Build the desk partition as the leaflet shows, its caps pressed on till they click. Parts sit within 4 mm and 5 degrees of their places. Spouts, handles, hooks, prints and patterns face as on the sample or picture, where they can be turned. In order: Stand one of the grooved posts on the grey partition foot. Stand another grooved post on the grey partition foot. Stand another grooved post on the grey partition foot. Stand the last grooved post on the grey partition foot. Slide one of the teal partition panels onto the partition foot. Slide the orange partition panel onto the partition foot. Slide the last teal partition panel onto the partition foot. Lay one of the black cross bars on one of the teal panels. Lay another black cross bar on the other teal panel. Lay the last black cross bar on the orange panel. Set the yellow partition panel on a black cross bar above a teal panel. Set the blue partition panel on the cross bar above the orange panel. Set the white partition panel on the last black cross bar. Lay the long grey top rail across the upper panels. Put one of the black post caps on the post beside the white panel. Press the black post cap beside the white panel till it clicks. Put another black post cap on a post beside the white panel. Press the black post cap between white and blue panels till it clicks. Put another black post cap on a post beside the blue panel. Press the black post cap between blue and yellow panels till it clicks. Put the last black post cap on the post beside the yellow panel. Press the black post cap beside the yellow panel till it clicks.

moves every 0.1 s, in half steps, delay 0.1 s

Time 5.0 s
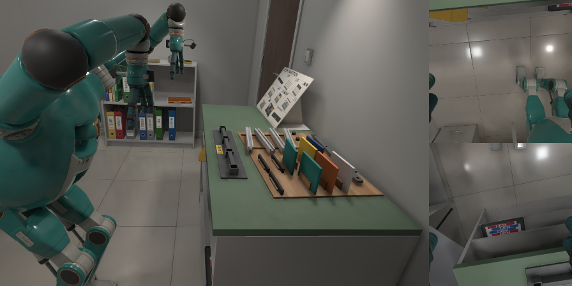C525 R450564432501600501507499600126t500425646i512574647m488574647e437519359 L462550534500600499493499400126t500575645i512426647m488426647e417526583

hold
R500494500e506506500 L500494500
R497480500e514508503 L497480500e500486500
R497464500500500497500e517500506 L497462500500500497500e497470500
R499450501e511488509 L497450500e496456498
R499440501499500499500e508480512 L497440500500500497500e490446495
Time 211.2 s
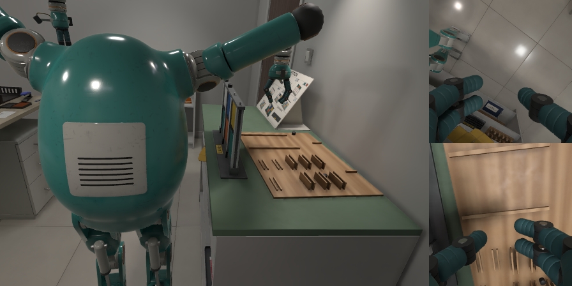C525 R573570522503600503600497508027t500477645i512522647m488522647e564495447 L354536518500600499442500581035t500527645i512474647m488474647e315480455

R585570498
R586570499499500499500
R589566499497500497500
R591562501
R589556499499500496500
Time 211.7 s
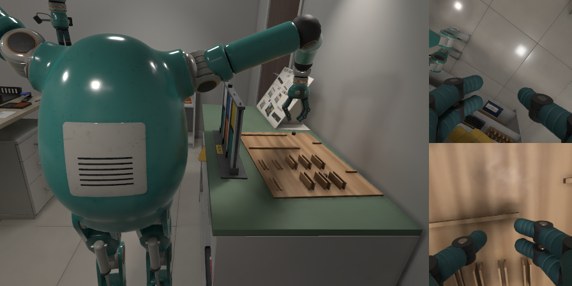C525 R596588522504600501600496508028t500477645i512522647m488522647e567501456 L354536518500600499442500581035t500527645i512474647m488474647e315480455

R579548500499500496500
R559534499499502496500
R538520500
R517508501500500497500
hold
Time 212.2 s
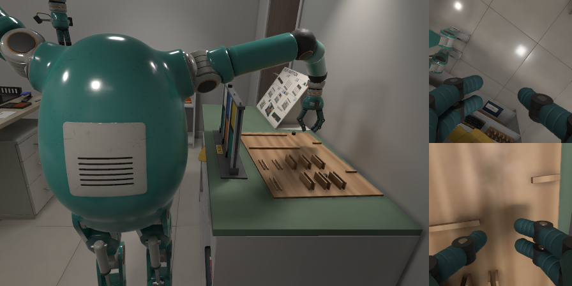C525 R613598522506600500600494507028t500477645i512522647m488522647e569510466 L354536518500600499442500581035t500527645i512474647m488474647e315480455

hold
R500500500
B505500500
B518498500
B534497501
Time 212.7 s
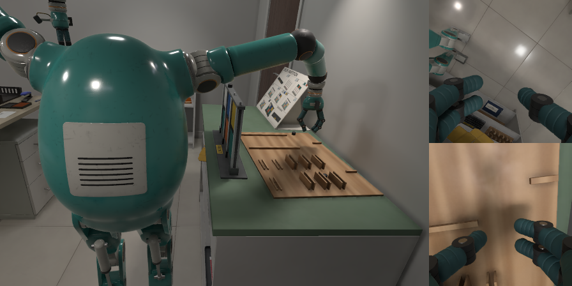C525 R613598523507600500600493507028t500477645i512522647m488522647e569510467 L354535519500600500442500581035t500527645i512474647m488474647e315480456

B547496501
B555495501
B557495501
B553495502
B545496501
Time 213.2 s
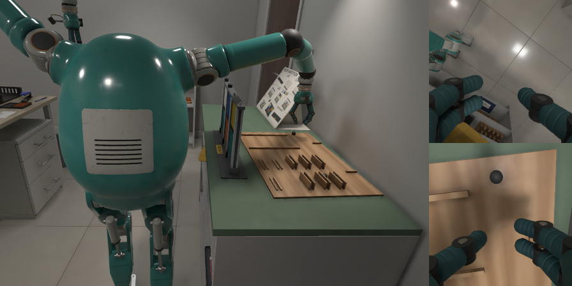C525 R611598551507600500599493508028t500477645i512522647m488522647e567510492 L352536547500600499441501581035t500527645i512474647m488474647e313480480

B532497501
B517499500
hold
hold
hold
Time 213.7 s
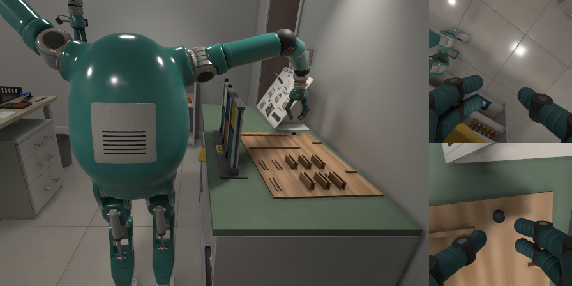C525 R610598564507600500599493508028t500477645i512522647m488522647e566510507 L351536558500600499441501581035t500527645i512474647m488474647e312480495

hold
hold
hold
hold
hold
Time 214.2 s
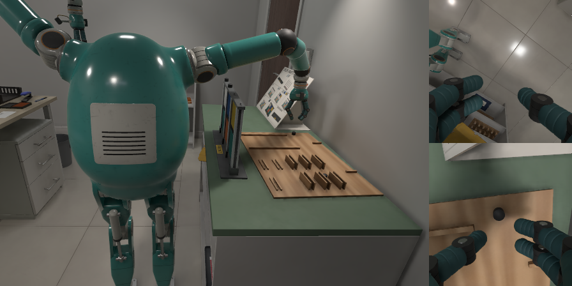C525 R610598563507600500599493508028t500477645i512522647m488522647e566510507 L351536558500600499441501581035t500527645i512474647m488474647e312480494

hold
R500502500
R500514500
R499530499501500499500
R497548497503500497500
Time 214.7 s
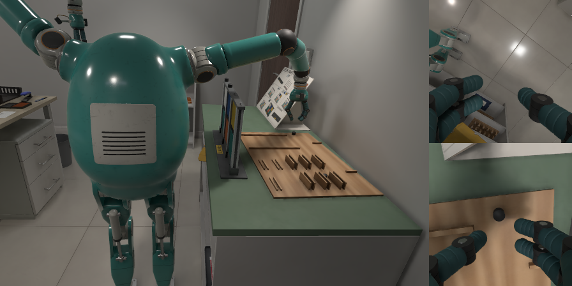C525 R610600563507600500599493508028t500477645i512522647m488522647e566511507 L351536558500600499441500581035t500527645i512474647m488474647e312480494

R497560497503498497500
R500552497
R500536500
R500518500
hold
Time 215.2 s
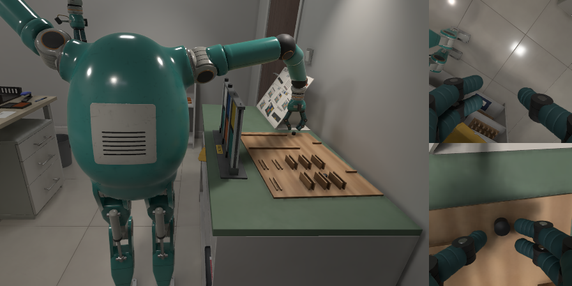C525 R609612563508600502599492508028t500477645i512522647m488522647e566515510 L351536558500600499441500581035t500527645i512474647m488474647e312480494

hold
R501510499
R501520499
R501524499501500501500
R503520500t500504500i500495500m500495500
R501512499t500505500m500494500
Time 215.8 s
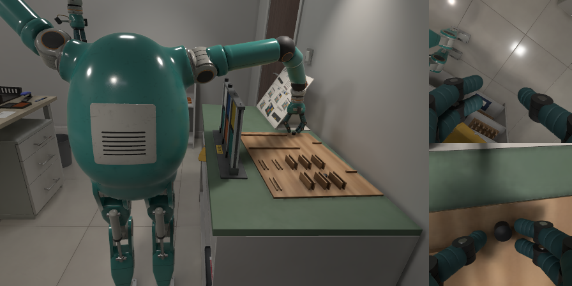C525 R610616562508600502599492508028t500477645i512522647m488522647e567517511 L351536558500600499441500581035t500527645i512474647m488474647e312480494

R500506500t500505500i500494500m500494500
Rt500505500i500494500m500494500
Rt500505500i500494500m500494500
Rt500505500i500494500m500494500
Rt500499500i500499500m500494500
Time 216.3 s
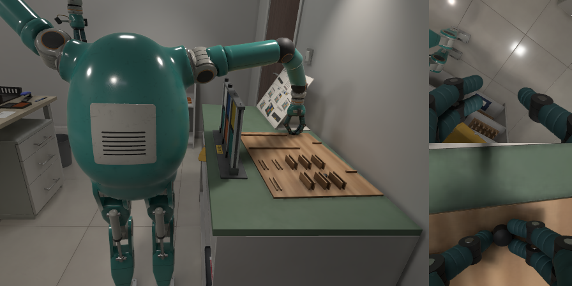C525 R610618562508600502599492508013t500484646i512514647m488514647e567518512 L351536558500600499441500581035t500527645i512474647m488474647e312480494

Rt500509496i500493497m500493497
Rt500519491i500486493m500487493
Rt500526486i500481490m500482490
Rt500524487i500482491
R499496501i500482492
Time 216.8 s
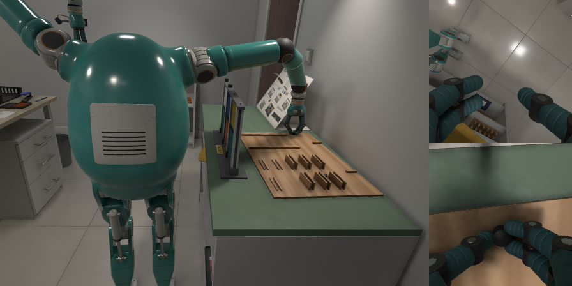C525 R610618562508600502599492508008t500487645i512512646m488511646e567518512 L351536558500600499441500581035t500527645i512474647m488474647e312480494

R500482500t500523488
R499462501m500482492
R490436501500498500500
R479416503500496500500
R454414507500490500500
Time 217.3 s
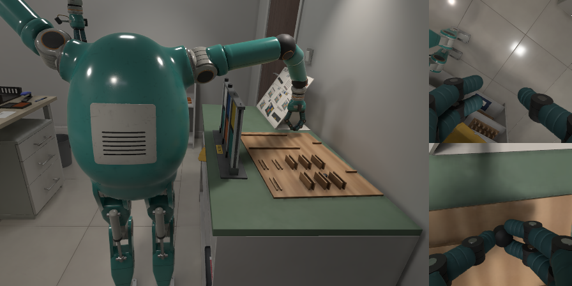C525 R609610563508600502599492509006t500488644i512512646m488511646e566514509 L351536558500600499441500581035t500527645i512474647m488474647e312480494

R430424510500484500500
R417430514499480501500t500521489i500481491
R416434515499480501500
R416434515499480501500
R417434514499480501500
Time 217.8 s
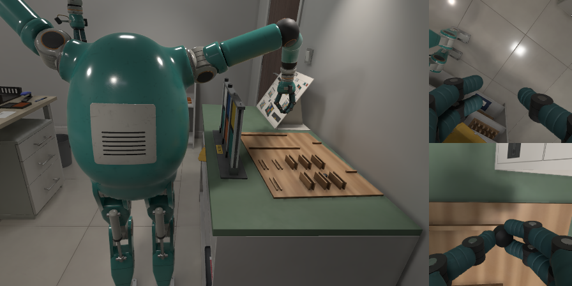C525 R591589565508600504597492523006t500488644i512512646m488511646e564501498 L351536558500600499441500581035t500527645i512474647m488474647e312480494

R416432515499480501500e497490479
R415432514499480501500
R416434515499480501500
R416434515499480501500
R416434515499480501500
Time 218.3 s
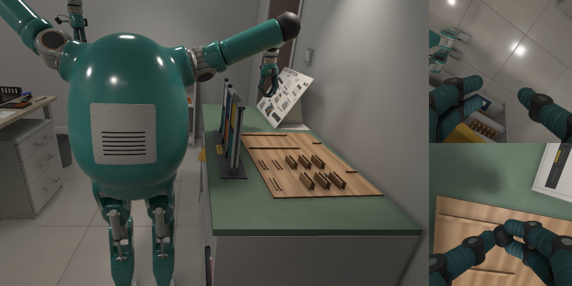C525 R568571569507600504591492541006t500488644i512512646m488511646e563498493 L351536558500600499441500581035t500527645i512474647m488474647e312480494

R416432515499480501500
R416434515499480501500
R416434515499480501500
R416434515500480500500
R416432515500480500500
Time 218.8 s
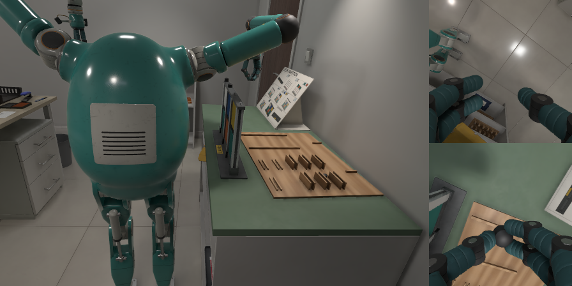C525 R546552573506600505582492557006t500488644i512512646m488511646e563500498 L351536558500600499441500581035t500527645i512474647m488474647e312480494

R420436514499482501500
R427442513499482501500
R444456511500486500500
R463472507500492500500t500521490i500480491m500481491
R481488504499496501500
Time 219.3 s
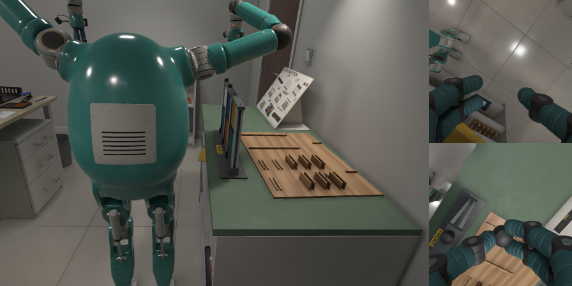C525 R526536576506600506571492570006t500488644i512512646m488511646e562507516 L351536558500600499441500581035t500527645i512474647m488474647e312480494

hold
R500500500500500500500
hold
hold
B497500494
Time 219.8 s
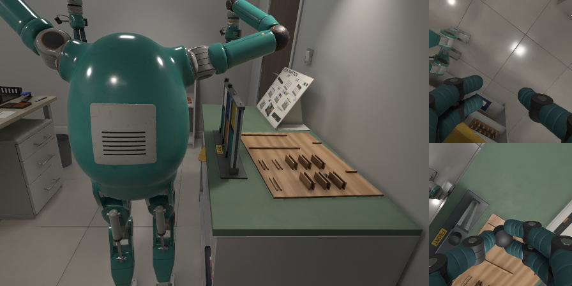C525 R523535576505600505570492571006t500488644i512511646m488511646e561508519 L351536558500600499441500581035t500527645i512474647m488474647e312480494

B492500484
B487499472
B481499461
B476499450
B472500442
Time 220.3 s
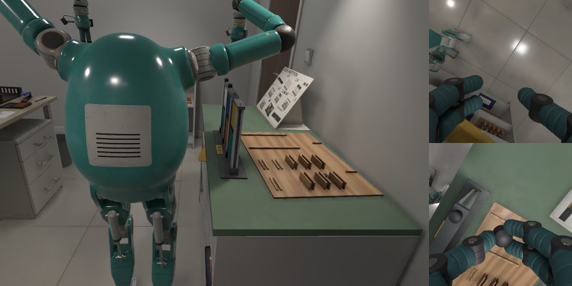C525 R532535564506600505575493566006t500487644i512511646m488511646e566508504 L359536559500600499448501585035t500527645i512474647m488474647e315480498

B469500435
B466500429
B465500425
B464500422
B463500421
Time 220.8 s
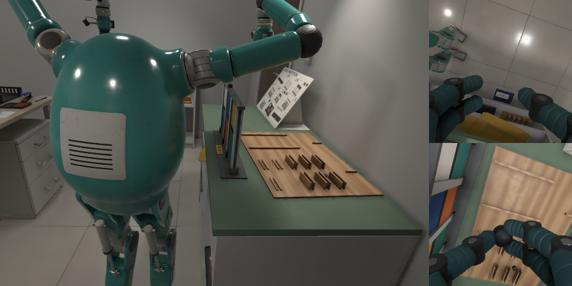C525 R553535519507600504589493545006t500487644i512511646m488511646e570508453 L384536557500600499470501595035t500527645i512474647m488474647e326480509

B464500423
B465500425
B467500431
B470500436
B474499445
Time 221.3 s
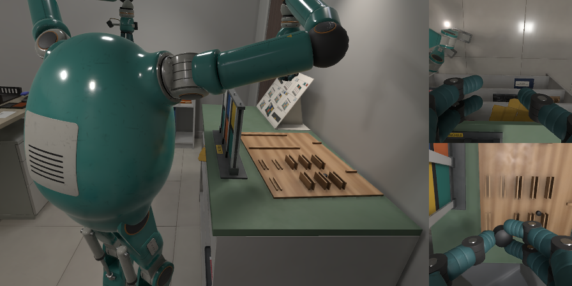C525 R562535464507600502598493518006t500487644i512511646m488511646e560508395 L411536548499600499498500600035t500527645i512474647m488474647e342479519

B478499454
B483499464
B489500475
B494500487
hold
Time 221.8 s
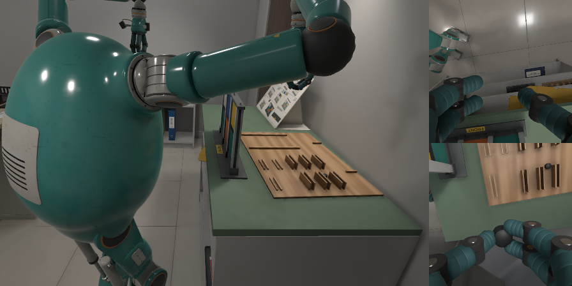C525 R560534432508600501600492502006t500487644i512511646m488511646e548508365 L424535539499600500514500599035t500527645i512474647m488474647e352480522

hold
hold
hold
hold
R490502512
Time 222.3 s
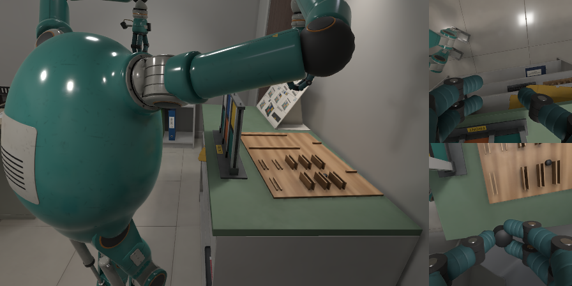C525 R560535432507600500600493501006t500487645i512511646m488511646e547508364 L425536540499600500515500599035t500527645i512474647m488474647e352480522

R481504529
R468508548500498500500
R457510565e520500557
R449510577501496501500e516488564
R445508581e514488571
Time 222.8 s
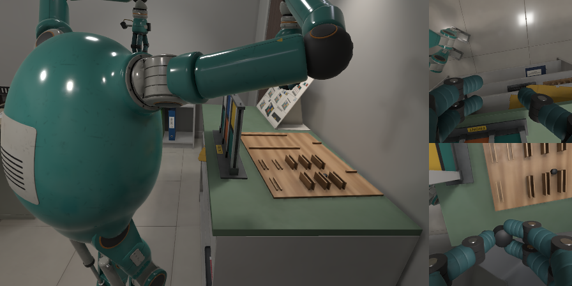C525 R554536441507600500600493502006t500487645i512511646m488511646e551510373 L425536540499600500515500599035t500527645i512474647m488474647e352480522

R445512581e511488577
R445512581501498499500e504480578
R445512581503496500500e500482579
R445512581e497488582
R446512583501498501500e490480583
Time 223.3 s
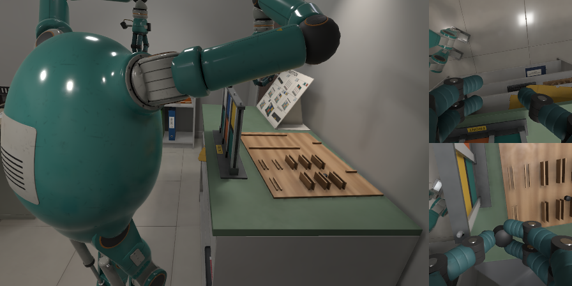C525 R538539463507600501600493505006t500487645i512511646m488511646e553505394 L425536540499600500515500599035t500527645i512474647m488474647e352479522

R446510583503496500500
R448510576
R454510565
R469514546
R483516526500498500500
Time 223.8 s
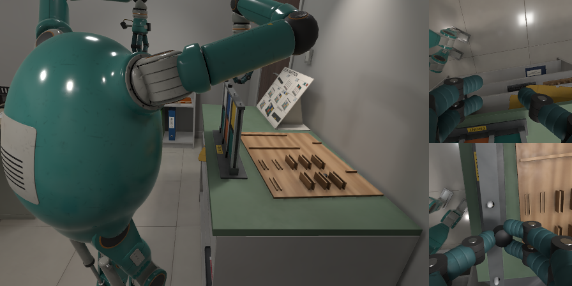C525 R524542484507600502599493507006t500487645i512511646m488511646e549503416 L425536540499600500515500599035t500527645i512474647m488474647e352479522

R493512510
hold
hold
hold
R501514501
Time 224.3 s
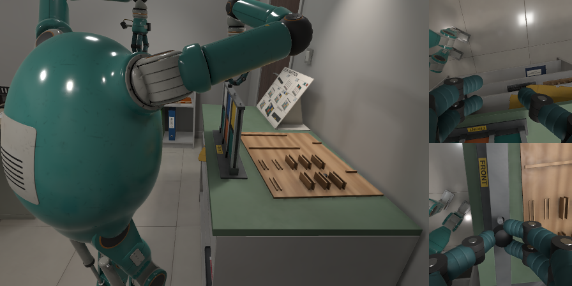C525 R521544487507600502599493508006t500487645i512511646m488511646e549504420 L425536540499600500515500599035t500527645i512474647m488474647e352479522

R503526503
R503530500
R501526499
R500524500
R500522500
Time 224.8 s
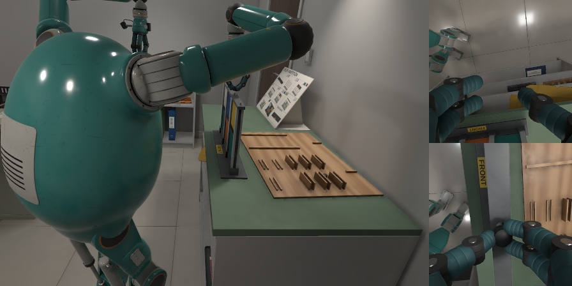C525 R522550487507600502599493508006t500487645i512511646m488511646e550506420 L425536540499600500515500599035t500527645i512474647m488474647e352479522

R500514500
hold
hold
R500504500
R500508500t500517492i500486493m500486493
